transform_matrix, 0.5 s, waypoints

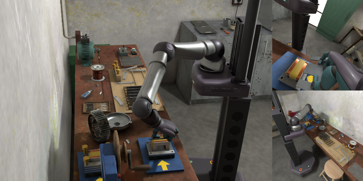R 313 459 145, 5 -24 -97, -98 -20 0, 21, tips 18 22 108, 17 71 109, 6 45 63, -10 43 56, -22 41 51. Base. Camera 387 1650 994, 4 -89 -46, -100 -5 2
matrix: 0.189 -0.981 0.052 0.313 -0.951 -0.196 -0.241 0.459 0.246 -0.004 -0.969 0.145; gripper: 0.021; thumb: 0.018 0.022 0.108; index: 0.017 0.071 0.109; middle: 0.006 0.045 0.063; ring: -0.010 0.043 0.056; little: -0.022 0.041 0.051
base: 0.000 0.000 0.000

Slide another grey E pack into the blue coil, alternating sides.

matrix: 0.197 -0.979 0.057 0.308 -0.950 -0.205 -0.234 0.483 0.241 -0.008 -0.971 0.086; gripper: 0.006; thumb: 0.019 0.044 0.098; index: 0.021 0.050 0.098; ring: -0.011 0.043 0.057; little: -0.021 0.041 0.051
